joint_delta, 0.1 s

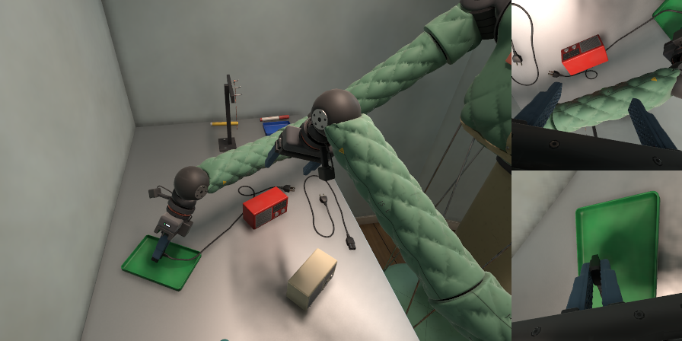R joints 46 11 -40 64 -146 59 -123, 1044 -39 47, 53 28 -80, -31 -81 -49, 11. L joints 48 26 -50 117 57 -90 147, 707 -35 276, 23 -44 -87, 94 -13 31, 88. Torso joints 846. Camera 921 523 743, -18 -75 -63, -97 23 0

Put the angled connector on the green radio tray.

R497497498489498488496489 L500500500500500500500500
